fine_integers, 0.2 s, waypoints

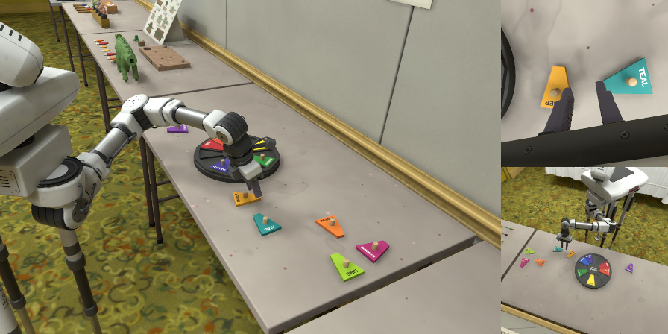R 699 192 77, 28 21 -94, 58 -81 -1, 31. Base. Camera 766 -713 715, -8 85 -53, 99 11 4
69923,19219,7731,-28408,-9084,-5054,3121,0,0,0

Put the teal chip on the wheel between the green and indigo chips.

72514,15196,7009,-28837,-8135,-5123,3121,0,1,0
